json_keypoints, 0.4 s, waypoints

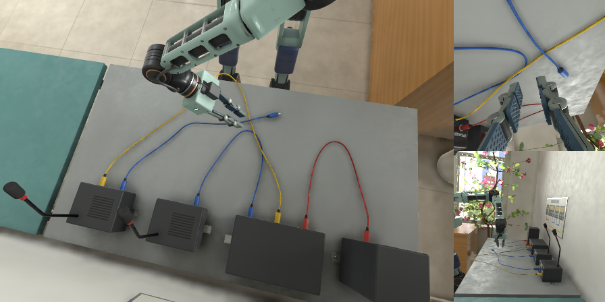R 461 -3 92, 1 64 -77, -100 1 -1, 25. Base. Camera 750 66 761, -26 -11 -96, -21 98 -6
{"arm": {"points": [459.2, -79.5, 184.2, 483.4, -3.2, 91.9, 438.5, -2.8, 91.5]}, "base": [0.0, 0.0, 0.000]}

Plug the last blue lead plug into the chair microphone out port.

{"arm": {"points": [428.4, 18.3, 158.1, 417.7, 97.0, 65.4, 376.7, 78.5, 65.3]}, "base": [-0.1, 0.1, 0.000]}
